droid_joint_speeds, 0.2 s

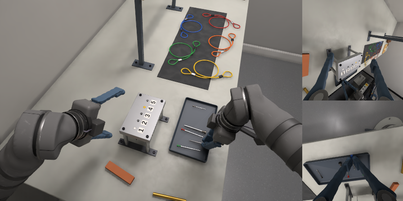R joints 76 19 -93 67 -118 86 107, 616 -65 30, -1 15 -99, -99 -11 0, 1. L joints 14 27 -20 137 148 122 81, 514 223 159, 71 1 -71, 71 1 71, 124. Camera 282 -23 650, 53 27 -80, 45 -89 0

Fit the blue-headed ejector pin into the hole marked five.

[0.01, -0.07, -0.01, -0.01, -0.05, 0.03, 0.16, 0.90, 0.00, 0.00, 0.00, 0.00, 0.00, 0.00, 0.00, 0.00]
